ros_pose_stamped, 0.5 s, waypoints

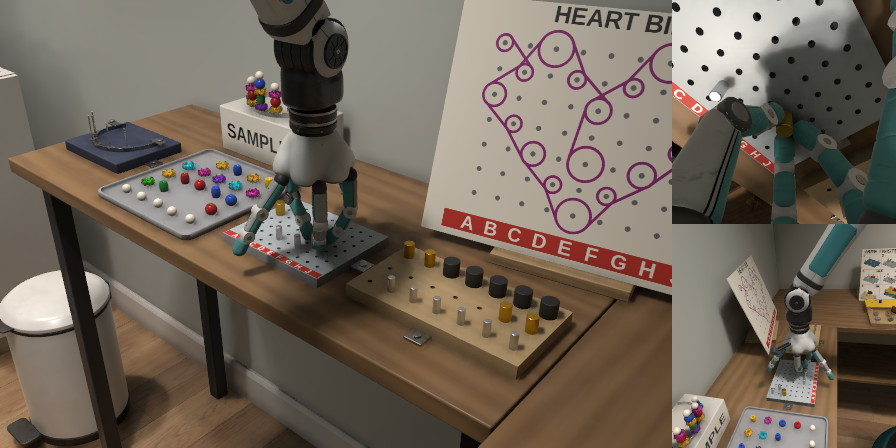R 625 33 835, 0 0 -100, -4 -100 0, 13, tips 0 -14 147, 102 -33 138, 9 12 147, -8 12 147, -103 -33 138. Base. Camera 53 -538 1280, 64 60 -47, 68 -73 -1
pose: {position: {x: 0.6252, y: 0.0329, z: 0.8350}, orientation: {x: 1.000, y: -0.020, z: 0.000, w: 0.001}}
gripper: {position: 0.0134}
thumb: {thumb_x: 0.0000, thumb_y: -0.0139, thumb_z: 0.1471}
index: {index_x: 0.1017, index_y: -0.0331, index_z: 0.1379}
middle: {middle_x: 0.0093, middle_y: 0.0120, middle_z: 0.1470}
ring: {ring_x: -0.0084, ring_y: 0.0124, ring_z: 0.1471}
little: {little_x: -0.1029, little_y: -0.0332, little_z: 0.1376}
base: {forward: 0.0000, left: 0.0000, turn_left: 0.000}

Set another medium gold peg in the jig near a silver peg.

pose: {position: {x: 0.6268, y: 0.0191, z: 0.8555}, orientation: {x: 1.000, y: -0.020, z: 0.000, w: 0.001}}
gripper: {position: 0.0208}
thumb: {thumb_x: 0.0000, thumb_y: -0.0181, thumb_z: 0.1471}
index: {index_x: 0.1095, index_y: -0.0356, index_z: 0.1323}
middle: {middle_x: 0.0108, middle_y: 0.0144, middle_z: 0.1470}
ring: {ring_x: -0.0106, ring_y: 0.0155, ring_z: 0.1471}
little: {little_x: -0.1099, little_y: -0.0353, little_z: 0.1318}
base: {forward: -0.0001, left: 0.0000, turn_left: 0.000}
